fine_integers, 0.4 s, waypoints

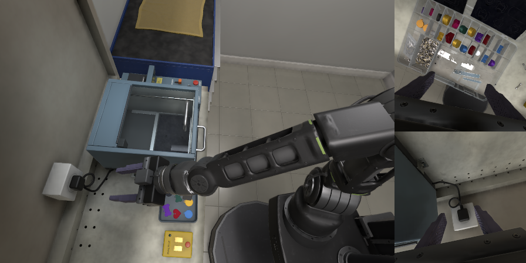R 619 -309 135, 81 -18 -56, 23 97 1, 62. L 549 198 137, 0 0 -100, 0 -100 0, 110. Camera 482 -151 715, -15 -44 -89, -98 17 8
61921,-30914,13457,2499,21476,-1249,6196,54882,19831,13701,-31408,2,24,11000

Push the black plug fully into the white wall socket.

done
